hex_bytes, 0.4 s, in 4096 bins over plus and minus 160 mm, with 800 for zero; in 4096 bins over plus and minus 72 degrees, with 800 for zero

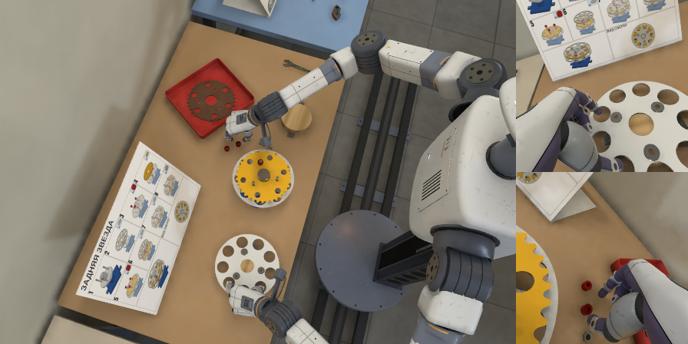R -20 1274 587, 1 100 0, -100 1 1, 16, tips 15 25 124, 15 68 125, 7 43 74, -10 40 66, -21 39 59. L 8 1266 110, 4 94 34, 99 0 -12, 49, tips 15 -3 124, 15 -90 125, 6 -43 74, -10 -40 66, -22 -39 59. Base. Camera 1321, 3 94 35, 100 -4 0

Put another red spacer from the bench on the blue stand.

7FF800877800800800D3E8008008008008008008008008008008008008008008008008008008008008007E4800800800800800800800800800800800800800800800800800800
